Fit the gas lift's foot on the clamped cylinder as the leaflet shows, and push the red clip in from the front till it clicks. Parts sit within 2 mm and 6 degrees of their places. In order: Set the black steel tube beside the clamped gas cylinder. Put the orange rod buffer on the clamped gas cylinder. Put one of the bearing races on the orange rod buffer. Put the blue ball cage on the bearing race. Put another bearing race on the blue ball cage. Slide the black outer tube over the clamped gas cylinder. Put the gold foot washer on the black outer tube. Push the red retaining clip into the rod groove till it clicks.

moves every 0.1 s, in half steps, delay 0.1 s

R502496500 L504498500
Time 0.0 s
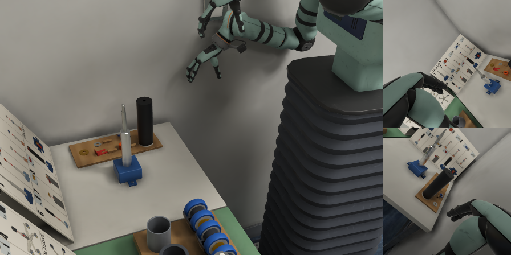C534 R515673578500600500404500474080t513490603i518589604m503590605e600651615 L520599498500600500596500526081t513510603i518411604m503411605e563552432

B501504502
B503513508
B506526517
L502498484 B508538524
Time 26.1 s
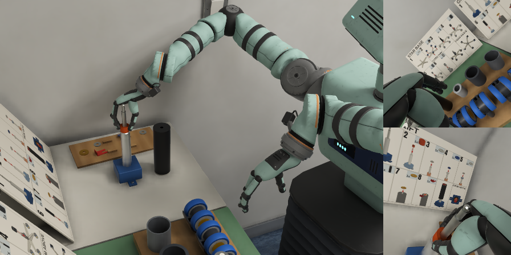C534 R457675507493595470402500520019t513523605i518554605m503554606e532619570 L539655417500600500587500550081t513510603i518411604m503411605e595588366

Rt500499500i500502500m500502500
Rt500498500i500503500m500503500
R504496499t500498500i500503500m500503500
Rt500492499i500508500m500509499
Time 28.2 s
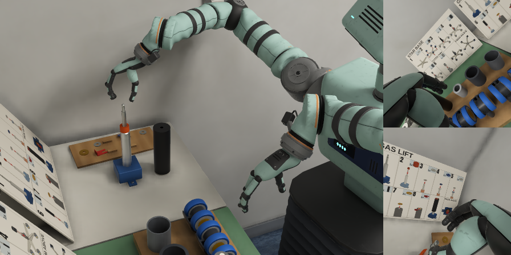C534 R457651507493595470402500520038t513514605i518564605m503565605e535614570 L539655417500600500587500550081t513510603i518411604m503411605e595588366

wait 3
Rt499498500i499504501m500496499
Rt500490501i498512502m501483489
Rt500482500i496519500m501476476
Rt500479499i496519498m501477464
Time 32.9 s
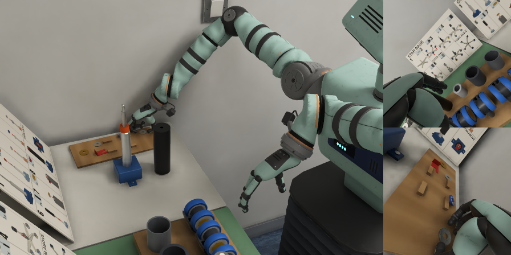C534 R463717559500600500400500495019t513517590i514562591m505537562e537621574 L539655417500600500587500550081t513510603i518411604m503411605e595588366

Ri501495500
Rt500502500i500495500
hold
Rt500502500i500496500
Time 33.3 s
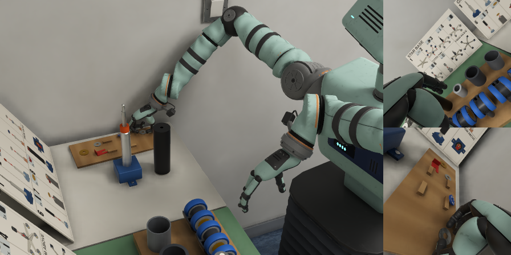C534 R463717559500600500400500495011t514522591i515556591m505537562e537621574 L539655417500600500587500550081t513510603i518411604m503411605e595588366

Rt501503500i501496500
Rt500501500i500499500
Rt500503498i500496498m500500499
Rt500507496i501493496m500500497
Rt501510495i502490495
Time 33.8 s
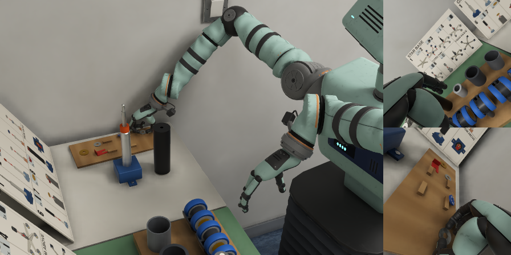C534 R463717559500600500400500495009t514523591i515553591m505537562e537621574 L539655417500600500587500550081t513510603i518411604m503411605e595588366

Rm500500497
Rt501511495i502489495m500500497
hold
Rm500500497
hold
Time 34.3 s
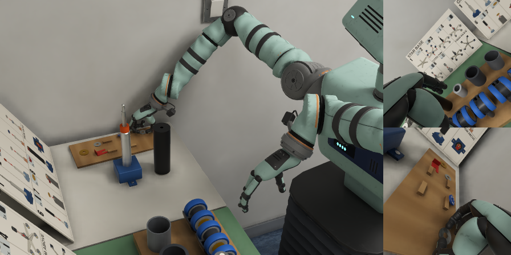C534 R463717559500600500400500495009t514523591i515553591m505537557e537621574 L539655417500600500587500550081t513510603i518411604m503411605e595588366

R504494499
R504478499t501510496m500500498
R502456500i502490496
R504436501498500500500t501509496m500501498
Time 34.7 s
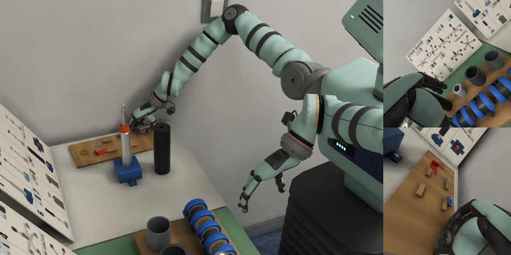C534 R463714559500600500400500495009t514523591i515553592m505537555e537620574 L539655417500600500587500550081t513510603i518411604m503411605e595588366

R504422499
R505416497
R504416499498500500500
R502418498i501491496
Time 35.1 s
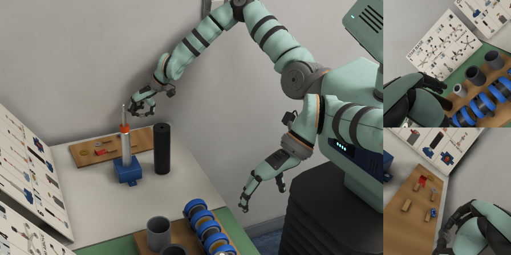C534 R463698560500600500400500495009t515523591i515553592m505538553e542609573 L540655417500600500587500550081t513510603i518411604m503411605e595588366

R501418494498500500500
R502418486496500499500
R501420478
R498424467496500499500
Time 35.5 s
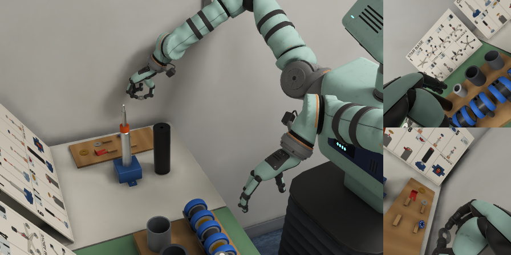C534 R463680558500600498400500495009t515523591i515553592m505538553e549601572 L539655417500600500587500550081t513510603i518411604m503411605e595588366

R496430457496500499500
R493440447496500499500
R492448438496500499500
R493454432496500499500
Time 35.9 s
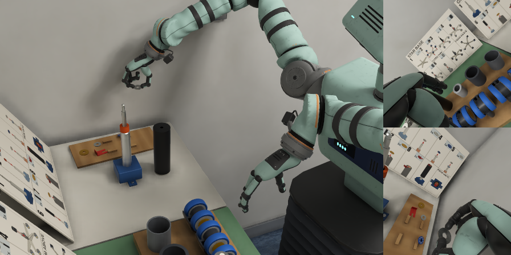C534 R462666547501600495400500495009t515523591i515553592m505538553e552597571 L539655417500600500587500550081t513510603i518411604m503411605e595588366

R494458428496500501500
R492464426496500501500
R492470424496498499500
R492472424496498499500
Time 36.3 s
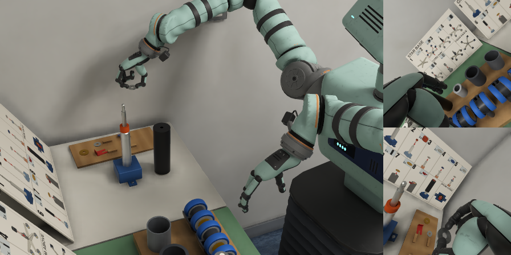C534 R460658531501600493400500495009t515523591i515553592m505538553e548598570 L540655417500600500587500550081t513510603i518411604m503411605e595588366

R492470426496500501500
R492470426494500501500
R492472428e428604496
R494482443e437586485
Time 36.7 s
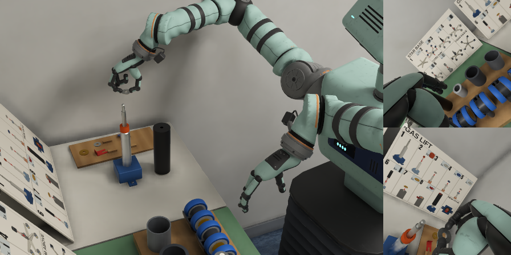C534 R457653515501599489400500495009t515523591i515553592m505538553e538611571 L540655417500600500587500550081t513510603i518411604m503411605e595588366

R498492455498500502500e454554480
R501496476t500508497i502491495
hold
hold
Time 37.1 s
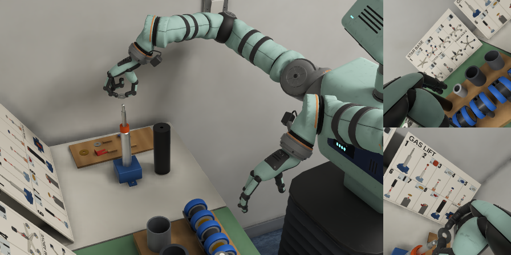C534 R456651507500599488400500495009t515523591i515553592m505538553e528624568 L539655417500600500587500550081t513510603i518411604m503411605e595588366

hold
hold
hold
R504502499496500497500
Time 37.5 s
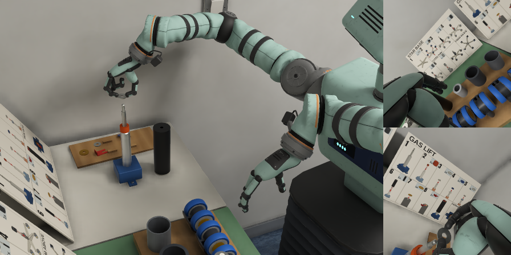C534 R456651507500599488400500495009t514523591i516553592m505538553e528624568 L539655417500600500587500550081t513510603i518411604m503411605e595588366

R504508501492500497500
R504510503492500499500
R504510503492500499500
R504512501492500497500
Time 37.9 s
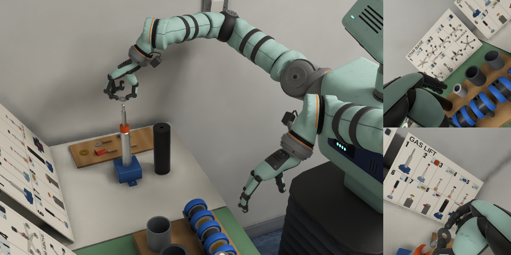C534 R456654507502599483400501495009t514523592i516553592m505538553e530623569 L539655417500600500587500550081t513510603i518411604m503411605e595588366

R504514501492500497500
R504520501
R504526501
R504526501
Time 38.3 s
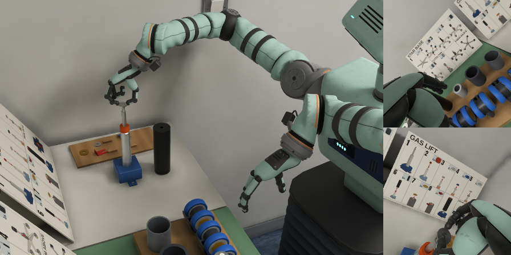C534 R456658507504598479400503495009t514523592i516553592m505538553e531623570 L539655417500600500587500550081t513510603i518411604m503411605e595588366

R504522501
R504512499
hold
hold
